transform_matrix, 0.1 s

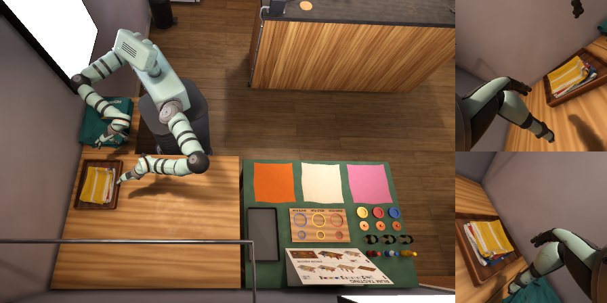R 397 96 248, 21 0 -98, 97 -16 20, 81, tips 13 -9 104, 18 87 105, 4 87 105. L 389 332 239, 20 -1 -98, -96 20 -20, 81, tips 13 9 104, 18 -87 105, 3 -88 105. Base. Camera 181 850 1495, -23 -29 -93, -84 53 4
right matrix: 0.156 0.966 0.206 0.397 0.987 -0.160 0.001 0.096 0.034 0.203 -0.979 0.248; gripper: 0.081; thumb: 0.013 -0.009 0.104; index: 0.018 0.087 0.105; middle: 0.004 0.087 0.105
left matrix: -0.199 -0.960 0.198 0.389 -0.980 0.201 -0.012 0.332 -0.028 -0.196 -0.980 0.239; gripper: 0.081; thumb: 0.013 0.009 0.104; index: 0.018 -0.087 0.105; middle: 0.003 -0.088 0.105
base: 0.000 0.000 0.000

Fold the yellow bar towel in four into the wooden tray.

right matrix: 0.156 0.966 0.207 0.398 0.987 -0.160 0.001 0.096 0.034 0.204 -0.978 0.248; index: 0.018 0.088 0.105; middle: 0.004 0.088 0.105
left matrix: -0.199 -0.960 0.199 0.389 -0.980 0.201 -0.012 0.332 -0.028 -0.197 -0.980 0.239; thumb: 0.013 0.008 0.104
base: 0.000 0.000 -0.001
